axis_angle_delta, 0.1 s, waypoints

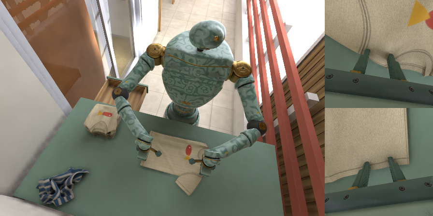R 555 -161 815, 1 0 -100, 100 -1 1, 42. L 546 175 814, 0 1 -100, -100 0 0, 41. Base. Camera 886 -24 1811, -57 -10 -82, -25 97 5

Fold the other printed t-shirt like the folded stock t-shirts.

right position: -0.4 0.1 -0.2; rotation: -0.12 -0.99 0.07 0.9; gripper: 3.5
left position: -0.4 0.1 -0.2; rotation: 0.13 0.41 -0.90 0.4; gripper: 3.4
base: 0.0 0.0 0.0
